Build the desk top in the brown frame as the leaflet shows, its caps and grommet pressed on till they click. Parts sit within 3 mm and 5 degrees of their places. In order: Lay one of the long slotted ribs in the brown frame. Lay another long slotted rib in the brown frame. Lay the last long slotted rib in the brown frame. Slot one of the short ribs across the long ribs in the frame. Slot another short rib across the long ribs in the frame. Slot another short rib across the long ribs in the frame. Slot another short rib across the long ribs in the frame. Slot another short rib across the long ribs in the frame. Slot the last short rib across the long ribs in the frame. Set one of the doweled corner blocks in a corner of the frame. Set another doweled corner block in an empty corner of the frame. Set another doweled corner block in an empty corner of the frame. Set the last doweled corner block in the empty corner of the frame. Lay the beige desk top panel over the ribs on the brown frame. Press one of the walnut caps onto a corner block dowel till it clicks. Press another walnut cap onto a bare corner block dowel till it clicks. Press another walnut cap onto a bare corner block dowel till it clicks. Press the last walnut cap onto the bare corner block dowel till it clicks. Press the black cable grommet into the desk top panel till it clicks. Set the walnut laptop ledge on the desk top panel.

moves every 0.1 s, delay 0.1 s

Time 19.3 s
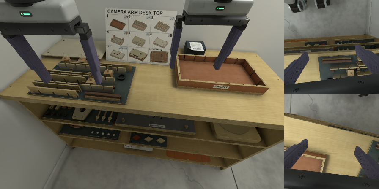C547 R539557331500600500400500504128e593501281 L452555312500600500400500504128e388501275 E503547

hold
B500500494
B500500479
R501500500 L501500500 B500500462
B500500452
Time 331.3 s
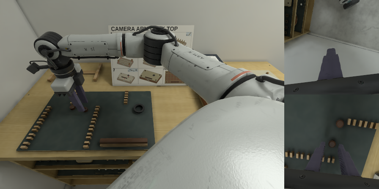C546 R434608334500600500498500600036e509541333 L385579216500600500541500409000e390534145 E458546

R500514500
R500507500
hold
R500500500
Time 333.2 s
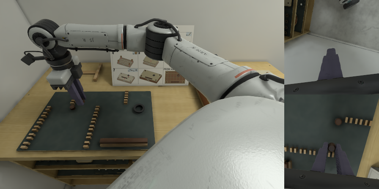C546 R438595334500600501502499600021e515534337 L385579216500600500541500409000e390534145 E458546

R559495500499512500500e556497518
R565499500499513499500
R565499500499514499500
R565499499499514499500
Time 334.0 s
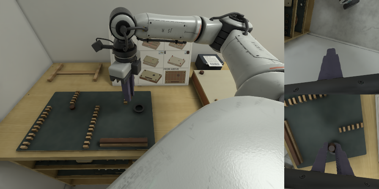C546 R492592334499600500540500591021e571534339 L385579216500600500541500409000e390534145 E458546

R565499507499514499500
R564499511499514499500
R564499513500514499500
R564499512500513499500
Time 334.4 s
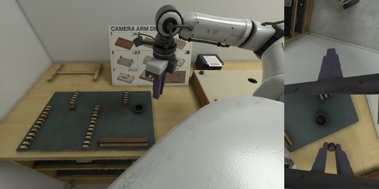C546 R521591338499600500559501581021e597535324 L385579216500600500541500409000e390534145 E458546

R564499508500513499500
R564499504500513499500e539504450
R564498499500512499500e533507447
R564498493500513499500e528507444 Le498502501
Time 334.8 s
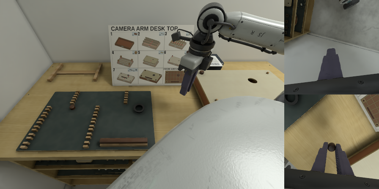C546 R553589340500600500575501566021e615536300 L385578216500600500541500409000e390533145 E458546

R562499488500513499500e522499443
R555502486500512499500e515492445
R545504487500510499500e510495455
R527510491500506499500
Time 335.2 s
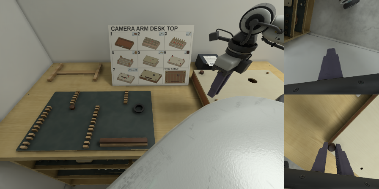C546 R575591335500600500585500553021e623536277 L385579216500600500541500409000e390534145 E458546

R511515496
R503511500
hold
hold
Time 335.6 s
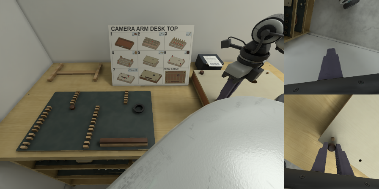C546 R580595334501600500587500550021e623536273 L385579216500600500541500409000e390534145 E458546

R499500500
hold
hold
hold
R499501502
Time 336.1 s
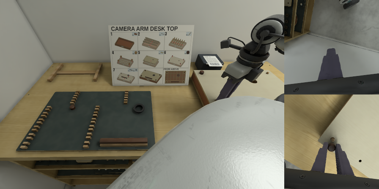C546 R580595334500600500587500550021e623536273 L385579216500600500541500409000e390534145 E458546

R498502504
R497502505
R497501505
R498501505
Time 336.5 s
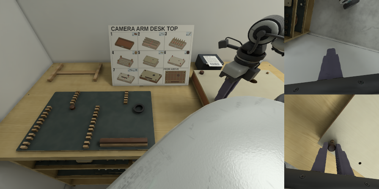C546 R579596336500600500587500550021e623535276 L385579216500600500541500409000e390534145 E458546

R498502505
R498503503500499501500
R499503501
R500503500
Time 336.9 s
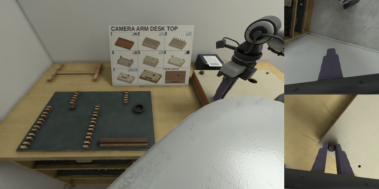C546 R578597337500600500586500551021e623535277 L385579216500600500541500409000e390534145 E458546

R500504500
R500505500
R500505500
hold
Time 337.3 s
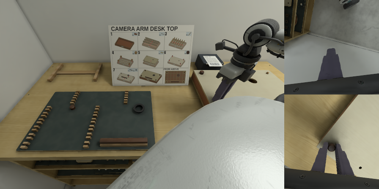C546 R578599337500600500586501551021e623535277 L385579216500600500541500409000e390534145 E458546

R500501500
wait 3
R500503500
R500506500
R500508500
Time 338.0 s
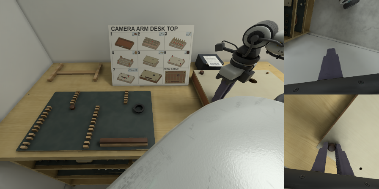C546 R578600337500600500586500551021e623535277 L385579216500600500541500409000e390534145 E458546

R500510500
R500510500
R500510500
R500506500e500504501
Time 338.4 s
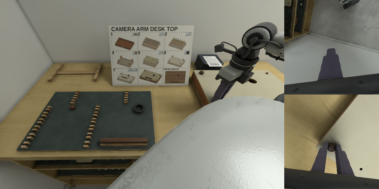C546 R578601338500600500586500551021e623535277 L385579216500600500541500409000e390534145 E458546

R500502500499500500511
R500501500
hold
hold
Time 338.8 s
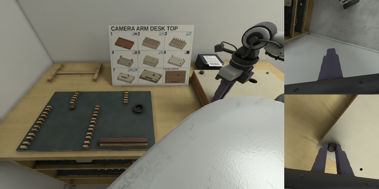C546 R578600337500600500586500550021e623536277 L385579216500600500541500409000e390534145 E458546

hold
hold
hold
hold
R500492500
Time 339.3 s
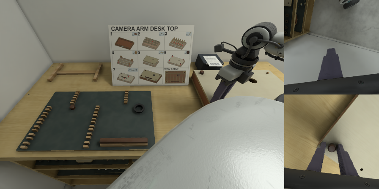C546 R578600337500600500586500550032e623536277 L385579216500600500541500409000e390534145 E458546

R498484502500500500504
R486483510500498500500
R472487519500495500500
R460492528500494500500e486502551
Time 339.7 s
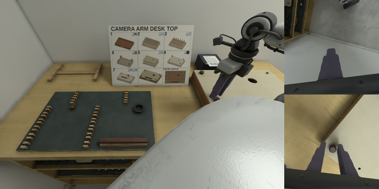C546 R572594341500600500584500554035e621534286 L385579216500600500541500409000e390534145 E458546

R453495533500493500500
R451496535500492499500
R452497534501492499500
R457500530501493500500
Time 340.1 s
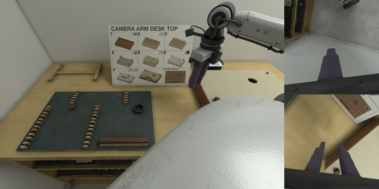C546 R551592356501600500578499563036e609535311 L385579216500600500541500409000e390534145 E458546

R465504524501495501500
R480510514501497501500
R493514505
R500510501
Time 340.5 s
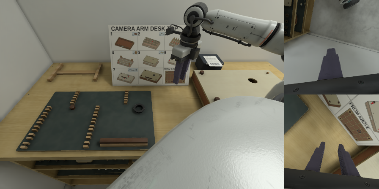C546 R541596363501600500574500567036e601535320 L385579216500600500541500409000e390534145 E458546

hold
hold
hold
B500500503
B500500510
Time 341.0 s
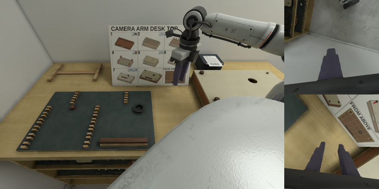C546 R541597363500600500575500567036e601535320 L385579216500600500541500409000e390534144 E458546

B500500521
R499500500 B500500531
R498500500 L500500499 B500500541
L500500499 B500500550
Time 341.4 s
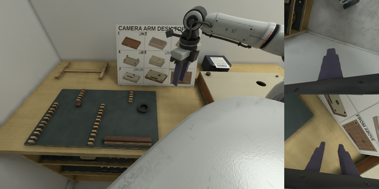C546 R541597363500600500575500567036e600535321 L385579216500600500541500409000e391534142 E458546

B500500558
B500500565
R499500500 L500500499 B500500570
B500500574
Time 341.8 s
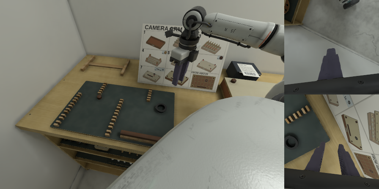C546 R540597363500600500575500567036e598535322 L385579216500600500541500409000e392534141 E458546

B500500577
B500500578
B500500577
B500500575
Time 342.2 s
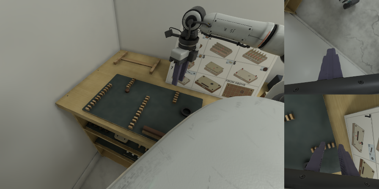C546 R540597363500600500575500567036e598535323 L385579216500600500541500409000e392534141 E458546

B500500571
B500500566
B500500559
R501500500 B500500552
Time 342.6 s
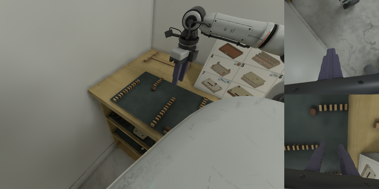C546 R540597363500600500575500567036e601535320 L385579216500600500541500409000e390534144 E458546

L500500501 B500500543
B500500534
R501500500 B500500524
B500500513
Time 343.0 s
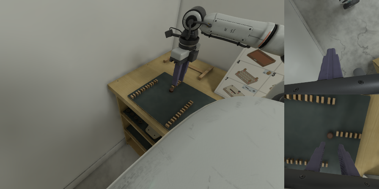C546 R540597363500600500575500567036e601535320 L385579216500600500541500409000e391534144 E458546

R501500499 L500500501
hold
hold
hold
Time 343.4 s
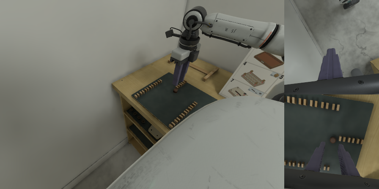C546 R541597363500600500575500567036e602535319 L385579216500600500541500409000e390534145 E458546

R500503500500506500500
R500507501500512500500
R501511501500518500500
R501514501500524500500
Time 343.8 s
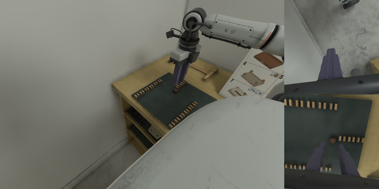C546 R541599363500600500582500557036e602535319 L385579216500600500541500409000e390534145 E458546

R500516501500527500500
R500517501500527500500
R500516501500521500500
R501516500500513500500
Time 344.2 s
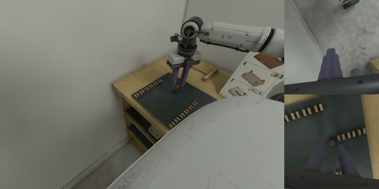C546 R541606363501600500598500521036e602536320 L385579216500600500541500409000e390534145 E458546

R500516500500506500500
R500516500500502500464
R500510500
hold
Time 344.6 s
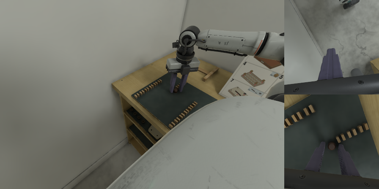C546 R541613363501600499599499512036e601536320 L385579216500600500541500409000e390534145 E458546

R500499500501500501500
hold
R500500500500500500500
hold
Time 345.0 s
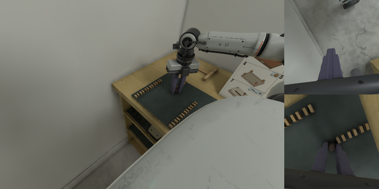C546 R541613364500600500599500512021e602536320 L385579216500600500541500409000e390534145 E458546

hold
hold
R500490500
R500478500
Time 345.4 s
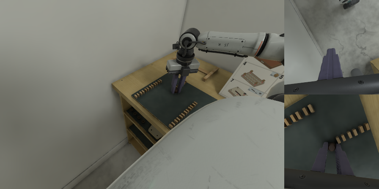C546 R541612363500600500599500512021e602536320 L385579216500600500541500409000e390534145 E458546

R500468500
R501463501500501500500
R509465503500506500500
R518473505499511500500
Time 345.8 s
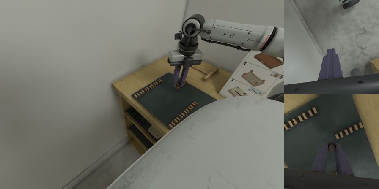C546 R542598364500600501599500510021e603535319 L385579216500600500541500409000e390534145 E458546

R521485506499513500500
R519495506500512499500
R511499504500508499500
hold
